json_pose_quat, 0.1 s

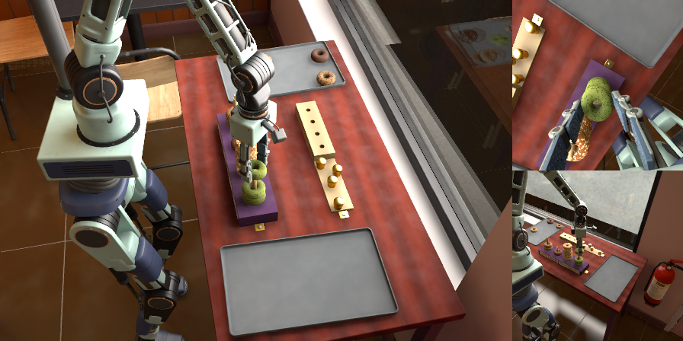R 375 -94 163, 0 0 -100, -59 -80 0, 51. Base. Camera 359 -908 1113, 2 64 -76, 100 -4 -1
{"arm": {"position": [0.375, -0.094, 0.163], "rotation": [0.002, 0.950, -0.313, -0.001], "gripper": 0.051}, "base": [0.000, 0.000, 0.000]}

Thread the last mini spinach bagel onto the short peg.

{"arm": {"position": [0.372, -0.093, 0.145]}}
